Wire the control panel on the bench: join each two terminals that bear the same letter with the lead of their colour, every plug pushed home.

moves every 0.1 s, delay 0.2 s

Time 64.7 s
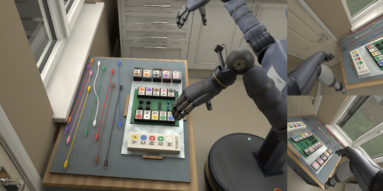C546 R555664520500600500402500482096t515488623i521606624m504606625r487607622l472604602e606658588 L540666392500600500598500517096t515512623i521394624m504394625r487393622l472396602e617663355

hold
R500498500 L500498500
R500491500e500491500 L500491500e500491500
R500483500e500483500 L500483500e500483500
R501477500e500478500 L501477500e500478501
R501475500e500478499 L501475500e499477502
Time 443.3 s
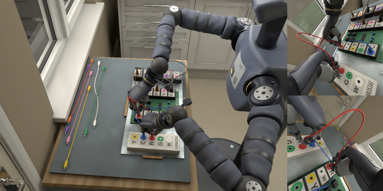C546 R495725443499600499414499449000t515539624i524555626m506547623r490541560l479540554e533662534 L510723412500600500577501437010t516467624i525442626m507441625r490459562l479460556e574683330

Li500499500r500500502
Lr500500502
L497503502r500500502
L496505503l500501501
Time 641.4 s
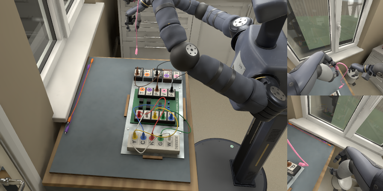C546 R484698564499597474400500505010t515530625i515565626m506544574r490540566l479539559e580686592 L487634523510580559598504479000t514462623i516441626m507455563r490457556l478458551e533635420

R490503500 L479505495t503488496i502512496e502498504
R492502500 L482506492t503490497i502510497e500499500
R494501500 L484507491e498500499
R494501500 L483507491e498503499
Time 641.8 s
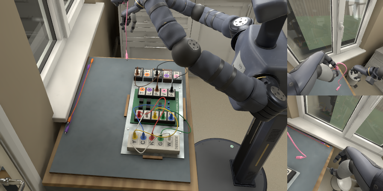C546 R478700565499597475400500507010t515530625i515565626m506544574r490540566l479539559e575687589 L477637521509580559598504479000t515462624i516441626m507455563r490457556l478458551e535633424

R494502500 L483507491t501490496i501510497e497505501
R494503500 L484508492e497506502
R494502501 L484508492
R494501500 L485507492
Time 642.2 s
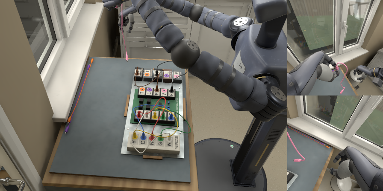C546 R475701565499597475400500507010t515530625i515565626m506544574r490540566l479539559e572687588 L469640517509580559598504479000t515463624i516441626m507455563r490457556l478458551e534635424

R495501500 L488505493
R497501500 L492503495
R499500500 L495503497
R500500500 L497501499
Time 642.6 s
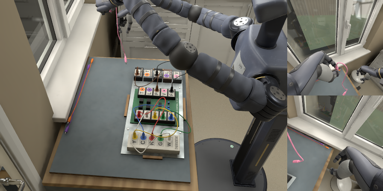C546 R473702565498597475400500507010t515530625i515565626m506544574r490540566l479539559e570688586 L463643514509580560598504479000t515463623i516441626m507455563r490457556l478458551e533637425

R500500500 L499500500
hold
hold
hold
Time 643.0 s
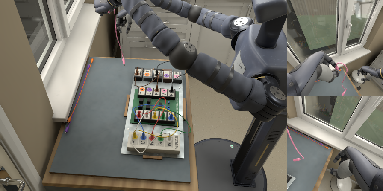C546 R472702565498597475400500507010t515530625i515565626m506544574r490540566l479539559e570688586 L462643514509580559598504479000t515463623i516441626m507455563r490457556l478458551e533638426

hold
hold
hold
hold
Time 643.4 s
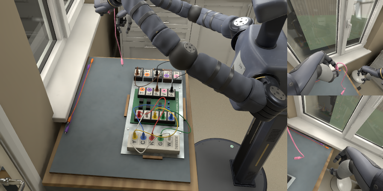C546 R472702565498597475400500507010t515530625i515565626m506544574r490540566l479539559e570688586 L462643514509580559598504479000t515463623i516441626m507455563r490457556l478458551e533638426

hold
hold
hold
hold
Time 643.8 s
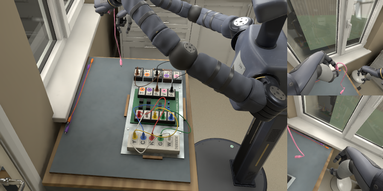C546 R472702565498597475400500507010t515530625i515565626m506544574r490540566l479539559e570688586 L462643514509580559598504479000t515463623i516441626m507455563r490457556l478458551e533638426

hold
hold
hold
hold
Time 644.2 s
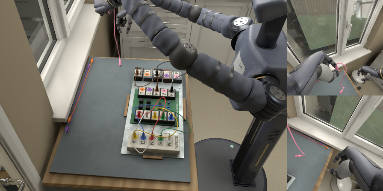C546 R472702565498597475400500507010t515530625i515565626m506544574r490540566l479539559e570688586 L462643514509580559598504479000t515463623i516441626m507455563r490457556l478458551e533638426

hold
hold
hold
hold
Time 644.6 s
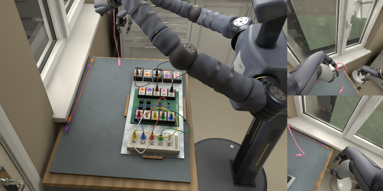C546 R472702565498597475400500507010t515530625i515565626m506544574r490540566l479539559e570688586 L462643514509580559598504479000t515463623i516441626m507455563r490457556l478458551e533638426

hold
hold
hold
hold
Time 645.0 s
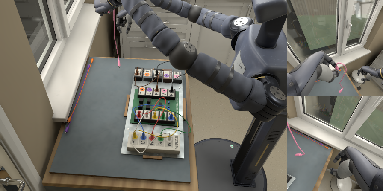C546 R472702565498597475400500507010t515530625i515565626m506544574r490540566l479539559e570688586 L462643514509580559598504479000t515463623i516441626m507455563r490457556l478458551e533638426

hold
hold
hold
hold
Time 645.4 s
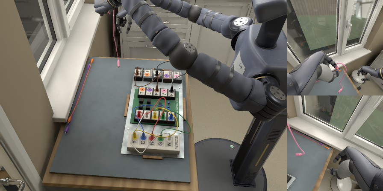C546 R472702565498597475400500507010t515530625i515565626m506544574r490540566l479539559e570688586 L462643514509580559598504479000t515463623i516441626m507455563r490457556l478458551e533638426

hold
hold
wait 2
R500501499498501500500t500498500i499503500
R499503497494501499500t500494500i499507500
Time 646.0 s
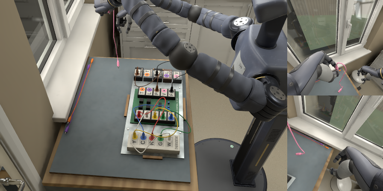C546 R472702565498597475400500507010t515530625i515565626m506544574r490540566l479539559e570688586 L462643514509580559598504479000t515463623i516441626m507455563r490457556l478458551e533638426

R499506495490502499500i500506500
R498508493486502499500
R498509492484503498500
R498509491483503497500
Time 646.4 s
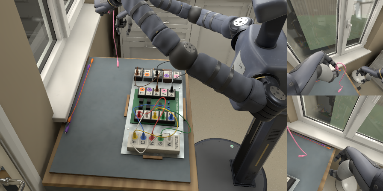C546 R472704563499594465400502509018t515524625i515571626m506544574r490540566l479539559e570689586 L462643514509580559598504479000t515463623i516441626m507455563r490457556l478458551e533638426

R498510491482503498500
R498511491482503498500
R498511491482503498500
R498510491482503498500
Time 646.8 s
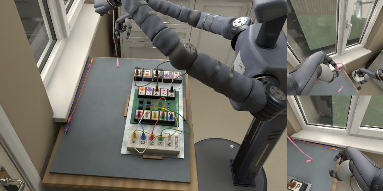C546 R471707558500581441401509512019t515524625i515571626m506544574r490540566l479539559e570694585 L462643514509580559598504479000t515463623i516441626m507455563r490457556l478458551e533638426

R498511491482503498500e503512497
R498511491483503498500
R498512490483503498500
R498511490482503498500
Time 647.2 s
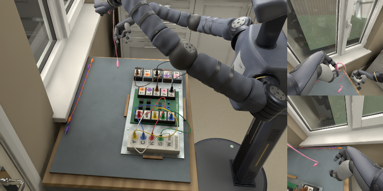C546 R470711554499562422402515513019t515524625i515571626m506544574r490540566l479539559e571699583 L462643514509580559598504479000t515463623i516441626m507455563r490457556l478458551e533638426

R498511490482503498500
R499511490482503498500
R499512489482503498500
R498512489483503497500
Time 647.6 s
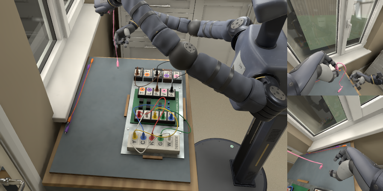C546 R469715549497539408403522512019t515524625i515571626m506544574r490540566l479539559e572706580 L462643514509580559598504479000t515463623i516441626m507455563r490457556l478458551e533638426

R498511488485503498500
R498510487487502498500
R499509485491501499500
R499507483495501500500
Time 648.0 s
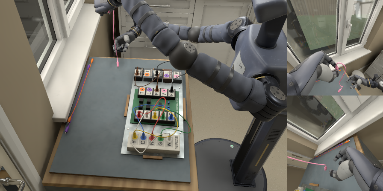C546 R468720544494516401405528511019t515524625i515571626m506544574r490540566l479539559e573714576 L462643514509580559598504479000t515463623i516441626m507455563r490457556l478458551e533638426

R499506481
R499505481
R499505482
R499504484
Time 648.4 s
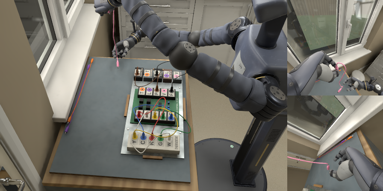C546 R468722536493509401405529509019t515524625i515571626m506544574r490540566l479539559e574719572 L462643514509580559598504479000t515463623i516441626m507455563r490457556l478458551e533638426

R499502486
R499502488e500500500
R500501489
R500500491
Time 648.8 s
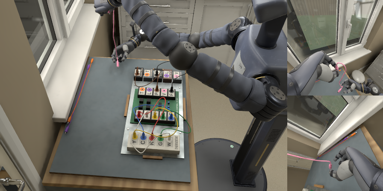C546 R467724529493509401405530510019t515524625i515571626m506544574r490540566l479539559e574721570 L462643514509580559598504479000t515463623i516441626m507455563r490457556l478458551e533638426

R500501493
R500501495
R500500498
hold
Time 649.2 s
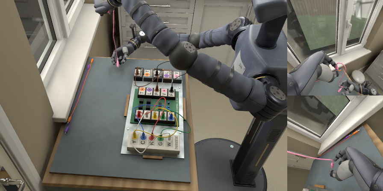C546 R467724526493510401405530510019t515524625i515571626m506544574r490540566l479539559e574721570 L462643514509580559598504479000t515463623i516441626m507455563r490457556l478458551e533638426

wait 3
R499499499t500505500i499496500
R498499498
Ri500496500 Lt503490497
Rt500504499
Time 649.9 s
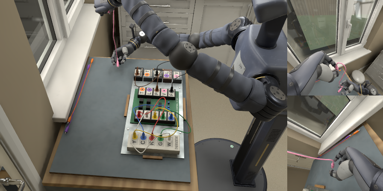C546 R467724525493510401405530510016t515526625i515570626m506543574r490540566l479539559e574721570 L462643514509580559598504479000t515463623i516441626m507455563r490457556l478458551e533638426

Rt500508498i501493498m500500498r500501498l500500498
Rt500504500i500495500m500501500r499500500l501500500
Ri500497501m500500501r500500501l500500501
Rt500501501i500499501m500500501l500500501
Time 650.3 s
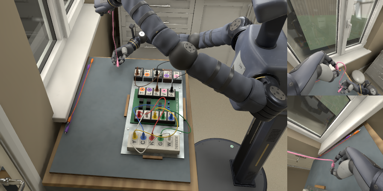C546 R466724525493510401405530510006t515533623i516564625m506543573r490540565l479539559e573721570 L462643514509580559598504479000t516463624i516441626m507455563r490457556l478458551e533638426

Rt500503500i500495500
Rt500505500i501494500 Lt500490497
Rt500505500i501495500
Rt500502499i500497499
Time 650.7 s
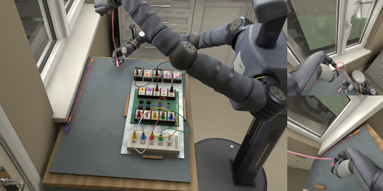C546 R466724525493510401405530510002t515535624i515560626m506544574r490540566l479539560e573721570 L462643514509580559598504479000t516463624i516441626m507455563r490457556l478458551e533638426

Rt501507497i501492497m500500498r500500498l500500499
Rt501513495i502486495m500500497r500500497l501500497
Rt502514495i503486495m500500497
Rt502514495i503485495m500500497r500500497l501501497
